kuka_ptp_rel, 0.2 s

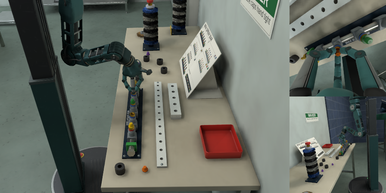R joints 38 -19 132 34 -90 127, 283 -82 118, 0 0 -100, -93 -37 0, 13, tips 0 -14 152, 13 8 152, -13 8 152. Torso joints 779. Base. Camera 138 -1230 895, 14 80 -58, 98 -20 -3

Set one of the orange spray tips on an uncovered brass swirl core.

PTP_REL {A1 -0.03, A2 0.04, A3 0.04, A4 -0.01, A5 -0.04, A6 0.07}
GRIP(18.7)
SET_thumb({thumb_x 0.0, thumb_y -3.1, thumb_z 0.1})
SET_index({index_x 3.1, index_y 2.6, index_z 0.1})
SET_middle({middle_x -3.1, middle_y 2.2, middle_z 0.1})
